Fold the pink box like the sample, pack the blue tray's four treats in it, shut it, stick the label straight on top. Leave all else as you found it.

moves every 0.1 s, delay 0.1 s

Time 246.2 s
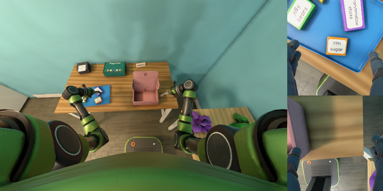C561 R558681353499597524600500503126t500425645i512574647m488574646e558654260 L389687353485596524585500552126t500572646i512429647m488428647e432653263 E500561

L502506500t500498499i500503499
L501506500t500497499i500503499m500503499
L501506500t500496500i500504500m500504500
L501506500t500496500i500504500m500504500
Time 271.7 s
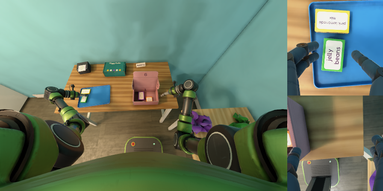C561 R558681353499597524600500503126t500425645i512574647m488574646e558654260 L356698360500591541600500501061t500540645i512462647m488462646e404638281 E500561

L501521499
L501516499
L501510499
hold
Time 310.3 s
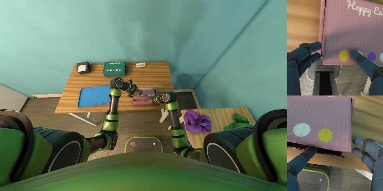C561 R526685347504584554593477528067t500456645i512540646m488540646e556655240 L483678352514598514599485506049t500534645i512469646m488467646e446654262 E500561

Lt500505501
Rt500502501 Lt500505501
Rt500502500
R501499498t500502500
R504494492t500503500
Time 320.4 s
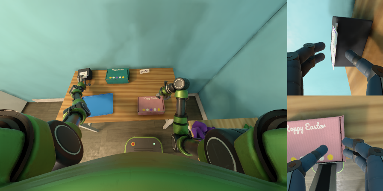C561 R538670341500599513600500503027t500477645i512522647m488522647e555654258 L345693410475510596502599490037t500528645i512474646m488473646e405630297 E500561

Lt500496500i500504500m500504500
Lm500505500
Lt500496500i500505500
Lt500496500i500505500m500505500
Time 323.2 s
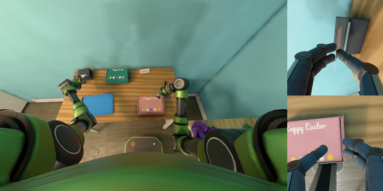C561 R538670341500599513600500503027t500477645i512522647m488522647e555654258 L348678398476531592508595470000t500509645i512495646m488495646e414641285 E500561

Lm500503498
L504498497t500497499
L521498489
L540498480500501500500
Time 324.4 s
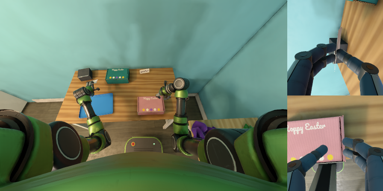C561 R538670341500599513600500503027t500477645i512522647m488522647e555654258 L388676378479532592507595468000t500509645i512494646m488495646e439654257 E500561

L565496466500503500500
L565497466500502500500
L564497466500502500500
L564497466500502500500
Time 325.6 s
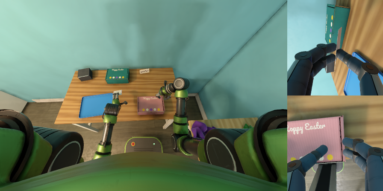C561 R538670342500599513600500503027t500477645i512522647m488522647e555654258 L447674348485535593505594466000t500509645i512494646m488495646e440651219 E500561

R492501503499500502500t500504499i500496499m500497499 L565497466500503500500
R484503507497500504500t500503500m500496500 L565497466
R479505510496499505500t500504499i500496499m500496499 L566498468499503500500
R476506511496499506500t500510497i500491498m500492498 L567498472499503499500
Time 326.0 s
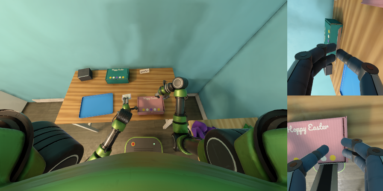C561 R534671343497599511600503503021t500480645i512518646m488519646e554654261 L470673336487535593504594465000t500509645i512494646m488495646e426650222 E500561

R475505512496499506500t500504500i500496500m500496500 L569500480498504499500
R475505512496500507500t500504499i500497499m500496499 L571502487498505499500
R475505512496500507500t500498502i500500501m500500501 L572503492498505500500
R475506512496500507500t500500501 L573504494498505500500
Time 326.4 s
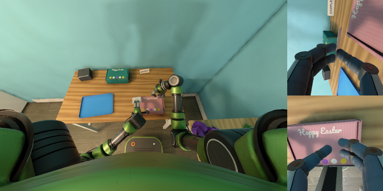C561 R526672347490599506599510503011t500485644i512514645m488514645e554653265 L492674331491537593503593463000t500509645i512494646m488495646e429653235 E500561

R475506512496499506500t500507497i500494498m500495498 L573504496498505500500
R476505511496499506500t500503501i500496501m500497501 L569504496498505499500
R482504507t500502501i500497501m500497501 L550502497498504499500
R489501504499500503500t500500502 L528501497
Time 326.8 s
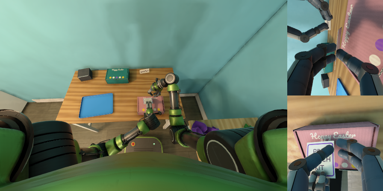C561 R518674351484599501599516503006t500488645i512510646m488512646e552652270 L513675330496538592502592462000t500509645i512494646m488495646e441655245 E500561

Rt500505499i500496499m500496499 L511500498
Rt500513494i500489495m500490496
Rt500500501i500501500m500499500
R500500499t500496502i500503501
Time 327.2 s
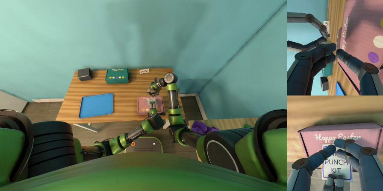C561 R517674351483598501598517503000t500495643i512505645m488506645e552652270 L516675330497539592501592461000t500509645i512494646m488495646e443655246 E500561

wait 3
L499500499
hold
hold
L498505501500502500500
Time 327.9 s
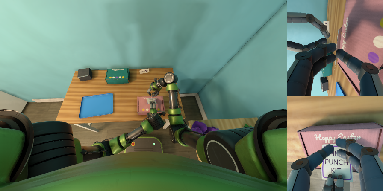C561 R517675351483598501598517503003t500489646i512509646m488510646e552652270 L516675330497539592501592461000t500509645i512494646m488495646e443655246 E500561

R499501499 L496511502500503500500i500504498m500503499
R495509497 L496516501500504500500
R491518496 L497517500
R490523495 L499517498
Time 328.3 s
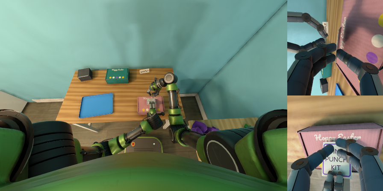C561 R516676351482598501598517503003t500489646i512509646m488510646e552652269 L515679331500539592500592461000t500510645i512495646m488495646e441655245 E500561

R491523495 L500516497
R494520497
R496516498 L500506498
R498512499
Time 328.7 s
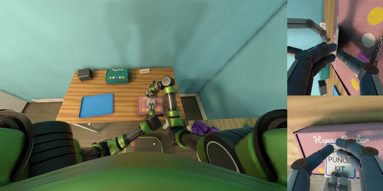C561 R514683350483598501598517503003t500489646i512509646m488510646e552653267 L515684330500539592500592461000t500510645i512495646m488495646e440655244 E500561

R499509499
hold
hold
R500501499
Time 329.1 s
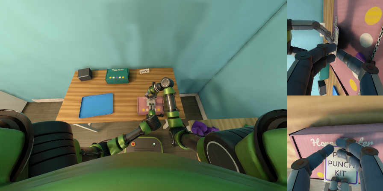C561 R513686350483598501598517503003t500489646i512509646m488510646e552653266 L515684330500539592500592461000t500510645i512495646m488495646e440655244 E500561

hold
hold
hold
R500500499 L500499499500499500500
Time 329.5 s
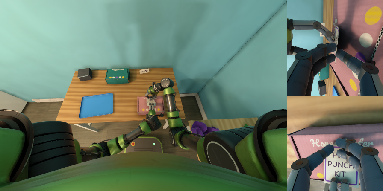C561 R514686350483598501598517503003t500489646i512509646m488510646e552653266 L515684330500539592500592461000t500510645i512495646m488495646e440655244 E500561

R500501499 L501499499500498500500t500498500i500502500
R500502499 L501498499t500499500i500501500m500501500
L501497500t500501500i500499500m500499500
R500502499 L500496500t500502500i500498500m500497500
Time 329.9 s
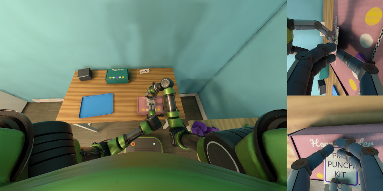C561 R514687350483598501598517503003t500489646i512509646m488510646e552653266 L515684330499539592501592461000t500510646i512495646m488495646e441655245 E500561

L500496500t500504500i500496500m500496500
R500501499 L500496493t500504500i500496500m500496500
R500501499 L501496485501500500500
R500502500 L501497478502499500500t500504499i500495500m500494500
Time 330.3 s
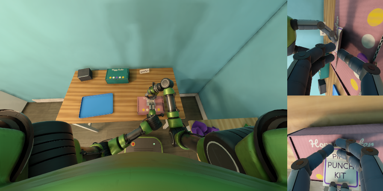C561 R514687350483598501598517503003t500489646i512509646m488509646e552653266 L515683329499539592501592461006t500514646i512491646m488491646e440655244 E500561

L501498474503499500500t500504499i500494500m500494500
R499503499m500502501 L501499474505499500500t500507499i500493500m500493500
L501501475506499500500t500507500i500494501m500494501
L501502477507499500500t500508500i500494500m500494500
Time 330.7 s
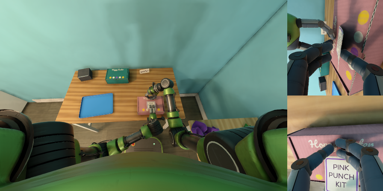C561 R514688350483598501598517503003t500489646i512509646m488509646e552653266 L516682322498536593501593464017t500520645i512485646m488485646e437655244 E500561

Ri500502501 L501506479507499500500t500507500i500495500m500495500
Rm500502501 L501518484506500500500t500506500i500496500m500496500
Rt500497500i500505502m500505501 L501529491505500500500
R500503496500500498500i500506502 L500530499t500501500
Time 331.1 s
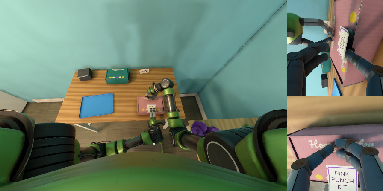C561 R514688350483598501598517503003t500489646i512509646m488509646e552653266 L516685316497529596501596471031t500528645i512480646m488479646e435655244 E500561

R501503494500500496500t500496500i500508502m500508502 L500523505t500499500
R502503491500500494500t500497500i500510502m500509502 L500513505500500500500t500499501
R502503489500500493500t500496500i500512502m500511502 Lt500498501
R502503488500500493500t500496500i500513502m500513502 L500502502t500498501
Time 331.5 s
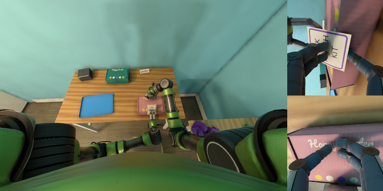C561 R514688349487599502599513503010t500485646i512512646m488512646e552653265 L516692317497527596501596473030t500526645i512479646m488479646e435655244 E500561

R502504488499500493500i500513502m500513502 Lt500498501
R503504489499500493500t500496500i500514502m500513502 Lt500499500i500501500m500501500
R503504488499500493500t500496500i500513501m500513501 Lt500497499i500503499m500503499
R503504487500500494500t500496500i500513501m500512501
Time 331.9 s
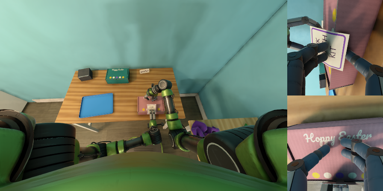C561 R515688346494600502600506503023t500481646i512521646m488521646e551654263 L516693317497528596501596472028t500524645i512479646m488479646e436655245 E500561

R503505485500500495500m500510501 Lt500497499i500503499m500503499
R502504481 Li500502500m500502500
R502504477499500498500i500504502m500504501
R501504474t500504499i500499500m500499500
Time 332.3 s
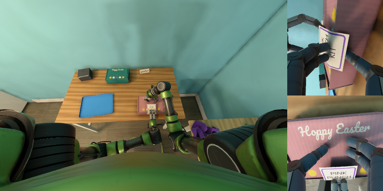C561 R515688342499600503600500503034t500478645i512529646m488529646e552654259 L516693317497528596501596472024t500524645i512482646m488482646e435655244 E500561

R501504473t500510496i500491498m500491498
R501504472t500517493i500485496m500484496 Lt500497500i500501500
R501502472i500486497m500485496
R504492479t500507497m500490498 Lm500501500
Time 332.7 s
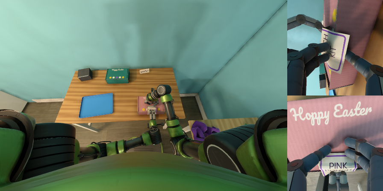C561 R516689334500600502600500503013t500490641i512520644m488520644e553655252 L516693317497528596501596473024t500522645i512481646m488482646e435655244 E500561

R509479487t500485506i500504503m500505503 L500499498t500498500m500502500
R523469492m500508504 L500494489t500499500m500501500
R537464493t500484505i500508503m500511504 L500487479
R550466492503501500500i500505501m500505501 L501473474t500501500
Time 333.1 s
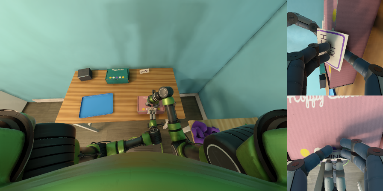C561 R520683330500600502600500503023t500480645i512520646m488521646e554655249 L516692316497528596501596473021t500521645i512482646m488483646e435655244 E500561

R556472491507502500500t500495500i500504500m500503500 L499460473
R555480491510503500500t500496500i500504500m500502499 L491453479497499498500i500499501m500498501
R552487491512503500500t500496500i500504500m500503500 L480453486494498495500t500503501i500495501m500495501
R549491492514503500500t500496500i500505500m500504500 L469461494491496492500t500505501i500492501m500492501
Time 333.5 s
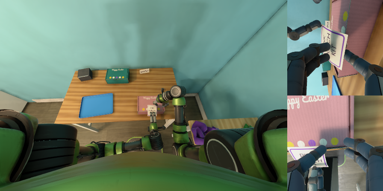C561 R537674328499600509600501501034t500474645i512525647m488525647e554655243 L515680308497529596502596471022t500521645i512482646m488482646e431654244 E500561

R547494492515504500500t500496500m500504500 L462470501489496490500t500504501i500494500m500494500
R546494492515504500500t500495500i500505500m500505500 L458477504488496490500t500507500i500493500m500493500
R546495492515504500500 L459481505488496490500t500506500
R547495493515504499500t500495500i500505500m500505500 L470487503491497492500t500506500
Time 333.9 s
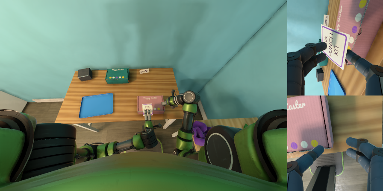C561 R552672326499597525600502498044t500469645i512530647m488530647e551654234 L504671309497541591513590459036t500528646i512475647m488475647e422652239 E500561

R544495493514504499500
R532496495510503499500
R519498497 L498499500500499500500
Lt500499500
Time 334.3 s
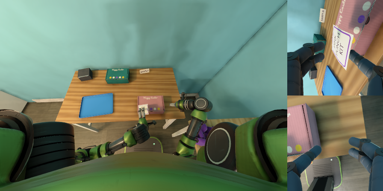C561 R564671325500593538600502494051t500465645i512534647m488533647e547654231 L498669309498547588519587454042t500532646i512472647m488473647e420651237 E500561

R502500499
Lt500498500
Lt500498500
Lt500498500
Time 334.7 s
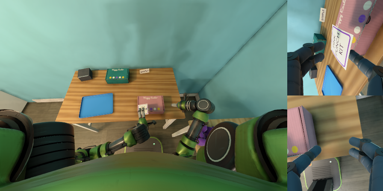C561 R566671324501592539600502494052t500465645i512534647m488534647e546653231 L498669309497547588519587455041t500531646i512472647m488472647e420651237 E500561

hold
Lt500499500
Lt500499500
R492500504498499502500t500502500i500498500m500498500 L504501505499501501500
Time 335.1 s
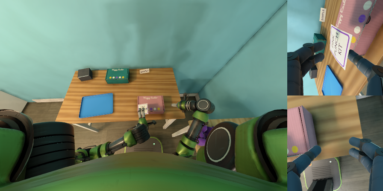C561 R566671324501592539600502494052t500465645i512534647m488534647e546653231 L498669309497547588519587455040t500529646i512472647m488472647e420651237 E500561

R478501512495498504500t500507499i500495499m500495499 L512505515497501503500
R465502519493496506500t500505500i500495500m500495500 L519508525495502505500
R457503524491495508500t500507499i500494499m500494499 L524510531494502507500
R453504526490495508500t500502500i500498500m500498500 L525510533493503507500
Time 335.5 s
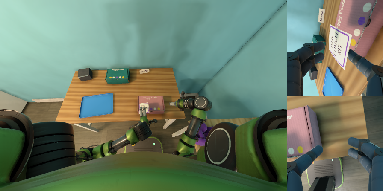C561 R559671328496594534600506496043t500470645i512530646m488530646e551654236 L502670314497549587515586452039t500529646i512472647m488472647e429654239 E500561

R452503526490495509500t500504500i500497500m500497500 L526510533493503507500
R451503526490495509500t500510498i500492499m500492499 L525510533493503507500
R451503525490495509500t500503501i500496501m500496501 L525510533493503507500
R451503526490495509500t500503501i500496501m500496501 L522511530494503506500
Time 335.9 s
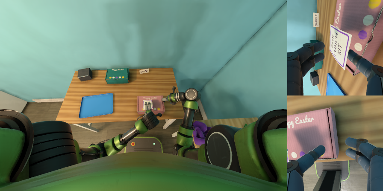C561 R544673336486596523599515500030t500477644i512524646m488524646e554655247 L510674325495555583507583445039t500529646i512472647m488472647e443655246 E500561

R452503526490495509500t500499501i500501501m500500501 L517514524495502505500
R452503525491495508500t500508498i500494498m500494498 L511515516496501503500
R453504523491496508500t500503500i500496500m500496500 L505516509
R456508517493497507500t500504500i500495500m500495500 L502515504
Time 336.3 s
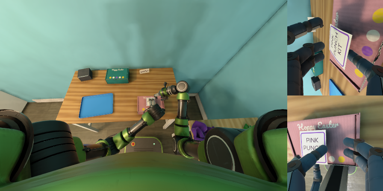C561 R528674344476596511597524503024t500480645i512521646m488521646e555654259 L515679332493560580501580440039t500529646i512472647m488472647e450655251 E500561

R462515507495498505500t500502501i500497501m500497501 L500513501t500501500
R470520499t500504500i500496500m500495500 L500509500
R477523494t500504500i500495500m500495500
R485523493t500504500i500495500m500495500 L500502499
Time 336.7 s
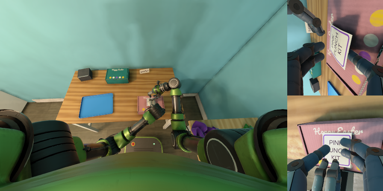C561 R517679347471596505596529504016t500483645i512517647m488516647e554654261 L515683333493560579501580440040t500529646i512472647m488472647e450655251 E500561

R491521495t500503500i500495500m500496500
R496518497t500505498i500496498m500495498
R499513499t500501500i500498500m500499500
R500510499t500504499i500497499m500496499
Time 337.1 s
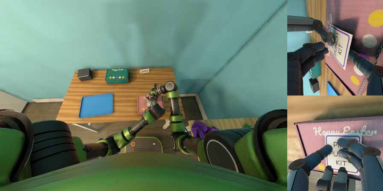C561 R514686346471595505596529504006t500488644i512511646m488511646e553654259 L515683333493560579501580440040t500529646i512472647m488472647e450655251 E500561

R500508499t500507497i500494498m500494498 Lt500499500
R500506499t500510496i500492497m500492497
Rt500497502i500502501m500503501
Rm500506502
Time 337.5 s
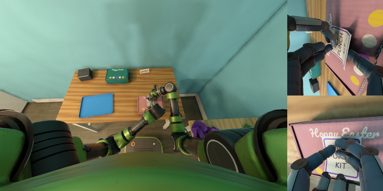C561 R514688346471595505596529504000t500495642i512506644m488505644e553654259 L515683333493560579501580440039t500529646i512472647m488472647e450655251 E500561

Rm500509503
Ri500505502m500509504
R500501499i500505502m500509504
Ri500506503m500509504 Lt500499499
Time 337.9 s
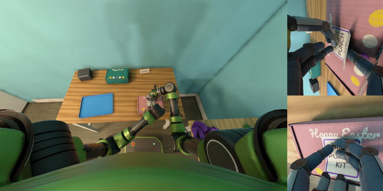C561 R514688346471595505596529504003t500488646i512508645m488507645e554654259 L515683333493560580501580440040t500529646i512472647m488472647e450655251 E500561

R500502499m500510504
R500503499i500506503m500511504
R501504499i500507503m500511504 L500500497
Rm500512504 L500500494
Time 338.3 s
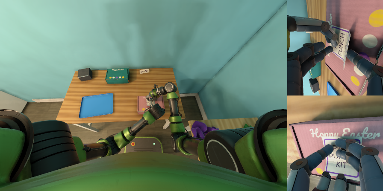C561 R514688346470595505596529504004t500488646i512509646m488508645e554654259 L515683333493560580501580440040t500529645i512472647m488472647e450655251 E500561

Ri500508503 L500500491
Rm500513505 L500499488
Ri500509503m500514505 L500498485
R500504500m500515505 L501497483t500498500
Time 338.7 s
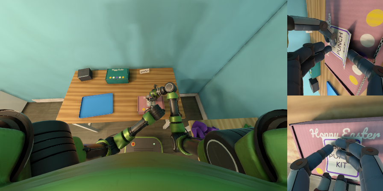C561 R514688346470595505596529504004t500488646i512509646m488508645e554654259 L515684331493560580501580440040t500530646i512472647m488472647e449655250 E500561

Ri500510503m500515505 L500496485
Rm500515505 L500496488t500497499
Ri500509503m500515505 L500497492
Rm500515505
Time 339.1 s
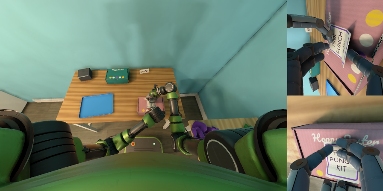C561 R514688346471595505596529504005t500488646i512511646m488510646e554654259 L515683328493560580501580440040t500530646i512472647m488472647e448655249 E500561

Ri500509504m500516505
Lt500501500
Rm500516505
hold
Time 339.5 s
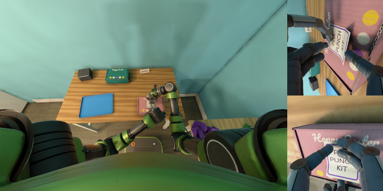C561 R514687347471595505596529504006t500488646i512512646m488511646e554654260 L516683327493560580501580440038t500528645i512472647m488472647e448655250 E500561

Rm500516505 L500500501
L501500501
hold
hold
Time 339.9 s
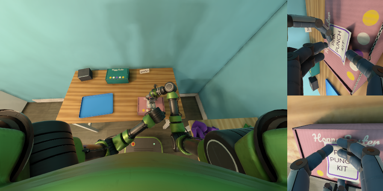C561 R514687346471595505596529504006t500488646i512512647m488511646e554654260 L516683328493560580501580440039t500529645i512472647m488472647e448655250 E500561

L500500501
Rm500517505
hold
L500500500
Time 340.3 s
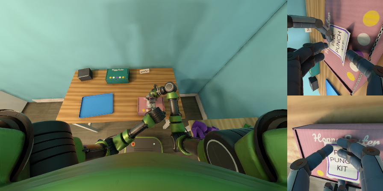C561 R514687346471595505596529504006t500488646i512512647m488511646e554654260 L516683328493560580501580440039t500529645i512472647m488472647e448655250 E500561

L500500499i500501500m500501500
L500500494503502499500t500496499i500504499m500504499
L500500489507503499500t500498500i500502500m500502500
L500500485510505498500t500497500i500503500m500502500
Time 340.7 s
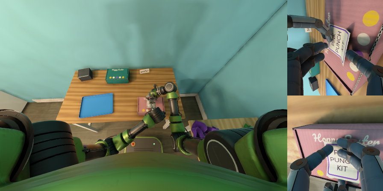C561 R514687346470595505596529504006t500488646i512512647m488511646e554654260 L516683327494559580501581441036t500527645i512474647m488474646e447655249 E500561

Rm500518506 L500500484511505498500t500500501i500501500
L500500488508504498500
hold
Li500499500
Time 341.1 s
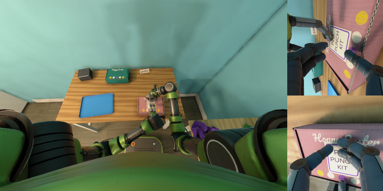C561 R514687347471595505596529504007t500488646i512512647m488511647e554654260 L516683323499551586500586449034t500527646i512476647m488475647e441655246 E500561

hold
hold
Ri500507503m500518505 L500501490507500500500t500499500i500501500
L500503481513500500500t500495498i500503499m500503499
